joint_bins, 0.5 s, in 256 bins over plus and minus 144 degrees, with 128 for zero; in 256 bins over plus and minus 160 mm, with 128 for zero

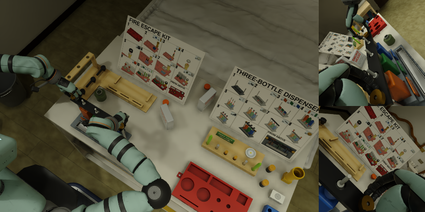R joints 97 65 -69 125 95 -103 117, 506 -132 183, 0 0 -100, 100 -3 0, 23, tips 12 20 104, 21 55 105, 5 56 105. L joints 105 74 -85 110 129 -55 -5, 504 122 183, 1 0 -100, -31 95 0, 23, tips 13 -20 104, 20 -55 105, 6 -55 105. Torso joints 171. Base. Camera 237 -497 1192, 38 25 -89, 54 -84 0

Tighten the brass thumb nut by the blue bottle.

132 126 123 127 132 121 142 13 130 145 123 127 122 126 128 119 126 125 126 131 123 137 121 115 9 131 102 118 126 140 124 127 139 123 129 128 128 128
